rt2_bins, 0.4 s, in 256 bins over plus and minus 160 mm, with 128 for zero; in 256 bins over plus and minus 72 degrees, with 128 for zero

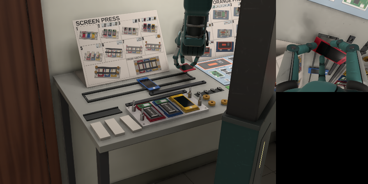R 309 -454 922, 0 0 -100, -66 75 0, 48, tips 0 -25 149, 30 17 151, -32 18 153. Base. Camera -327 1005 1596, 46 -76 -46, -85 -52 1

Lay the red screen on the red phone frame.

0 128 128 143 128 128 129 164 128 120 130 139 134 133 118 134 132 128 128 128
